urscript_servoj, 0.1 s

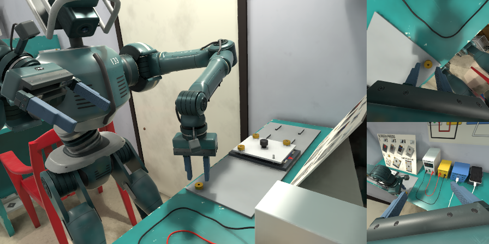R joints 55 62 -15 141 -101 87 33, 395 -195 1112, 70 40 -59, 52 -85 4, 110. L joints 96 24 -107 103 -88 75 14, 423 58 851, 0 0 -100, -90 -45 0, 37. Torso joints 337. Base. Camera 810 -392 1234, -64 68 -35, 75 65 -10
servoj([0.9608, 1.0791, -0.2690, 2.4674, -1.7601, 1.5154, 0.5774]) # right
rq_move(0) # right
servoj([1.6773, 0.4160, -1.8662, 1.7898, -1.5309, 1.3012, 0.2458]) # left
rq_move(168) # left
set_torso([0.337])
set_base([0.000, 0.000, 0.0000])

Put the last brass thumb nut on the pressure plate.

servoj([1.6661, 0.4117, -1.8721, 1.7852, -1.5421, 1.2916, 0.2471]) # left
